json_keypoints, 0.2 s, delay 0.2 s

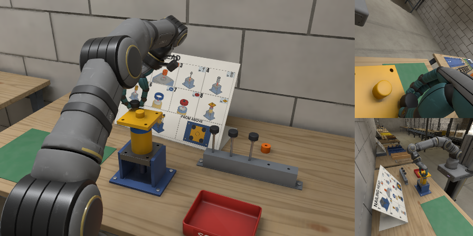R 528 144 221, 0 0 -100, -52 85 0, 21, tips 14 22 104, 20 56 105, 6 56 105. Base. Camera -174 -268 605, 82 33 -47, 38 -92 0
{"arm": {"points": [527.5, 144.7, 340.5, 538.3, 126.8, 220.6, 517.1, 161.7, 220.4], "thumb": [13.9, 22.2, 104.3], "index": [19.9, 55.5, 105.2], "middle": [5.7, 55.7, 104.8]}, "base": [0.0, 0.0, 0.000]}

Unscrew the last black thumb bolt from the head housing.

{"arm": {"points": [529.0, 145.6, 340.9, 524.3, 123.0, 221.0, 533.3, 167.1, 220.8], "thumb": [13.7, 19.3, 104.4], "index": [20.3, 58.6, 105.1], "middle": [5.8, 57.7, 104.9]}}
